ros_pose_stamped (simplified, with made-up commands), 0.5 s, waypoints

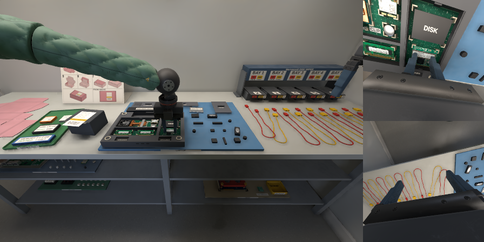R 523 -511 1103, 0 0 -100, 0 100 0, 110. L 619 47 897, 1 0 -100, 0 -100 0, 32. Head 0 33. Camera 143 -3 1257, 83 0 -55, 0 -100 0
right_pose: {position: {x: 0.5233, y: -0.5108, z: 1.1034}, orientation: {x: 0.001, y: -1.000, z: -0.001, w: 0.001}}
right_gripper: {position: 0.1100}
left_pose: {position: {x: 0.6192, y: 0.0474, z: 0.8968}, orientation: {x: -1.000, y: 0.001, z: -0.004, w: 0.000}}
left_gripper: {position: 0.0323}
head: {pan: 0.001, tilt: 0.584}

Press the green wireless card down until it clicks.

right_pose: {position: {x: 0.5249, y: -0.5113, z: 1.1033}, orientation: {x: 0.001, y: -1.000, z: -0.001, w: 0.001}}
left_pose: {position: {x: 0.6199, y: 0.0476, z: 0.8934}, orientation: {x: -1.000, y: 0.000, z: -0.001, w: 0.001}}
